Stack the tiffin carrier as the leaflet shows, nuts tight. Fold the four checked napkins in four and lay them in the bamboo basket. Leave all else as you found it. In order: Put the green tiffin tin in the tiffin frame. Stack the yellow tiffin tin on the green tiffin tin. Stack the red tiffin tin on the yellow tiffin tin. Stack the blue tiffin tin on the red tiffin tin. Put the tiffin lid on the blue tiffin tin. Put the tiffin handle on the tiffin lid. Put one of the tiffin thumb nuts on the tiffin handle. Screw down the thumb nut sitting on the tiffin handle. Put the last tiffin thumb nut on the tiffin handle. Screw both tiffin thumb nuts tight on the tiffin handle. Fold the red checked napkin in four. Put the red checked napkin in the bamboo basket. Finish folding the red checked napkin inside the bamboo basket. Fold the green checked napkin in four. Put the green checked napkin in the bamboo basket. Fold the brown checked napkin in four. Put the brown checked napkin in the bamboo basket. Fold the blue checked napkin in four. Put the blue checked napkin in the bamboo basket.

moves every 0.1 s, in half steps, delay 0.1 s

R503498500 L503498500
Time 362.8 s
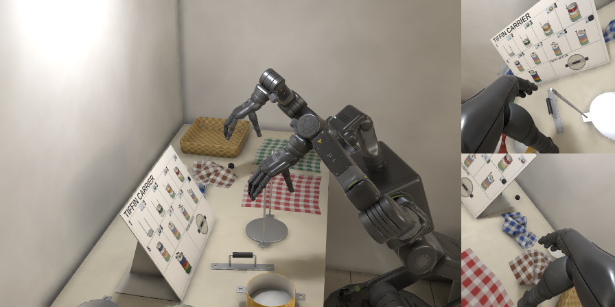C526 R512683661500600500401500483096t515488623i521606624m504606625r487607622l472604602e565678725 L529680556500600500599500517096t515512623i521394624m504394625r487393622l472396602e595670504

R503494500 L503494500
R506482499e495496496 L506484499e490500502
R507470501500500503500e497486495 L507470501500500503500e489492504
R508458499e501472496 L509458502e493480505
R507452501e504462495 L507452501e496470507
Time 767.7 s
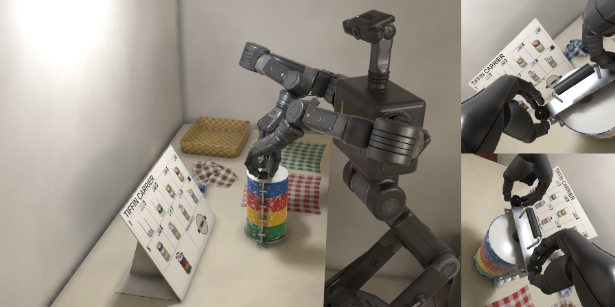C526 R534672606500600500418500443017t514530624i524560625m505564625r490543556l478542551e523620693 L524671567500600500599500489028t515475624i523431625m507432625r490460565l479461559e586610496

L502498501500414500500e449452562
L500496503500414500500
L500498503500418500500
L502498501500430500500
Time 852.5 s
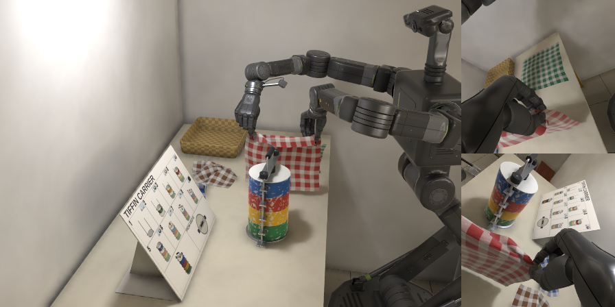C526 R518678655500600500463500407000t517538623i518552624m506545563r490543556l478542551e586635725 L575678643500600500504500400000t515458622i521446625m505447625r488451622l472450610e592619544

hold
hold
hold
hold
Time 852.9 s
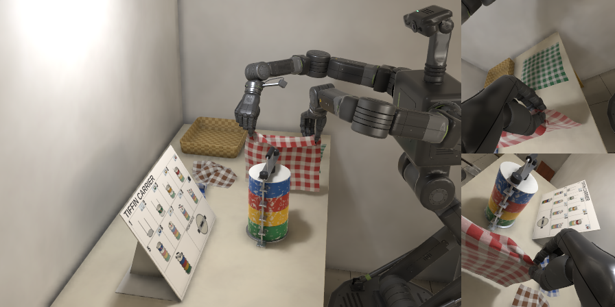C526 R518678655500600500463500407000t517538623i518552624m506545563r490543556l478542551e586635725 L576678643500600500504500400000t515458622i521446625m505447625r488451622l472450610e592619544

hold
hold
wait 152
R502506501 L503508503
R503516505 L505518504
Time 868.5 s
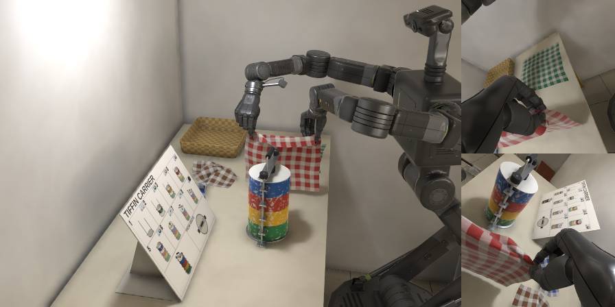C526 R518678655500600500463500407000t517538623i518552624m506545563r490543556l478542551e586635725 L575678643500600500505500400000t515458622i521446625m505447625r488451622l472450610e592619544

R505528509 L505528509e494502511
R504532514 L504532514
R506534518 L506534518
R507532523e507512516 L508534522
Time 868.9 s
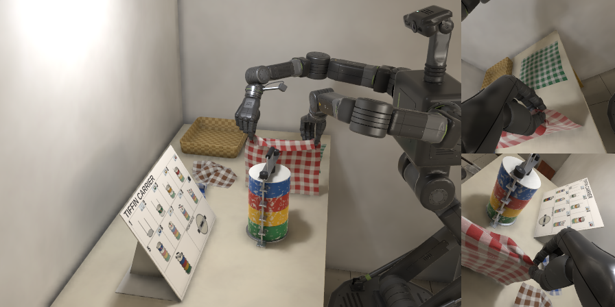C526 R519684657500600500463500407000t517538623i518552624m506545563r490543556l478542551e587639727 L576684645501600500504500400000t515458622i521446625m505447625r488451622l472450610e590620547

R507530526500500500500 L508532525
R508530528 L508530528
R507530529 L507528529
R507530529 L509530530
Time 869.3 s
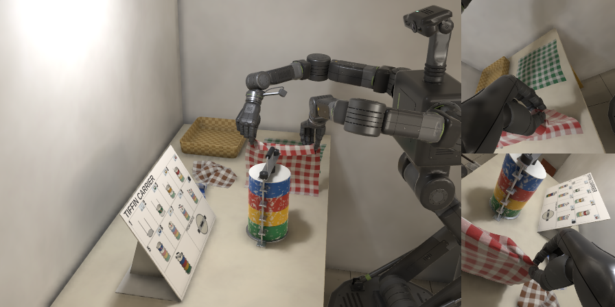C526 R520691663500600500463500407000t517538623i518552624m506545563r490543556l478542551e589641731 L577691651501600500504500400000t515458622i521446625m505447625r488451622l472450610e588622553

R508528528 L508530528
R510528526 L508528528
R508528528 L508528528
R507528529 L508528528e491502536
